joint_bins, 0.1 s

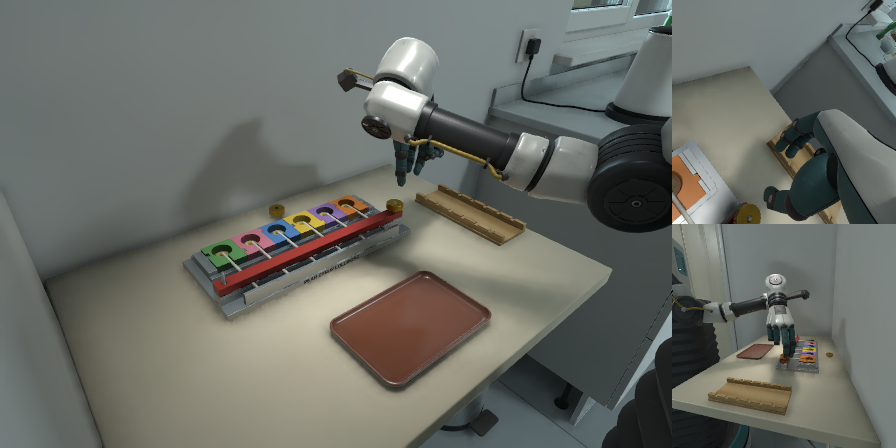R joints 25 13 77 -26 -103 86, 469 -432 94, 0 1 -100, -13 -99 0, 42, tips 15 18 124, 24 75 125, 7 75 125, -10 41 64, -21 39 59. Torso joints 426. Base. Camera 339 281 425, 30 -80 -53, -93 -36 2

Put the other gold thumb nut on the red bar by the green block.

128 128 128 128 128 128 111 128 128 128 128 128 128 128 128 128 128 127 128 128 128 128 128 128 128 128
